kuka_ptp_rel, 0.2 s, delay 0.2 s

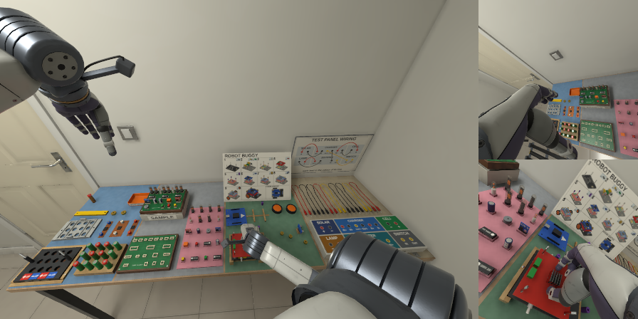R joints -17 25 -11 116 -11 -70 59, 407 -302 67, 5 3 -100, 83 -56 2, 21, tips 15 21 125, 15 70 126, 7 44 73, -10 40 63, -21 39 58. L joints 107 12 -74 78 68 -96 61, 613 -7 589, 0 0 -100, -100 0 0, 96, tips 15 12 123, 21 -106 124, 4 -106 125, -13 -107 122, -28 -104 102. Torso joints 858. Base. Camera 120 -53 787, 65 -50 -57, -61 -80 0

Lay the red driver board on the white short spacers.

R: PTP_REL {A1 -0.15, A2 0.59, A3 0.71, A4 2.37, A5 1.03, A6 -2.03, A7 -0.74}
R: GRIP(21.7)
R: SET_thumb({thumb_x -0.8, thumb_y 0.9, thumb_z -0.5})
R: SET_ring({ring_x 0.0, ring_y 0.0, ring_z 1.1})
L: PTP_REL {A1 0.01, A2 0.03, A3 0.01, A4 0.06, A5 0.01, A6 -0.02, A7 0.03}
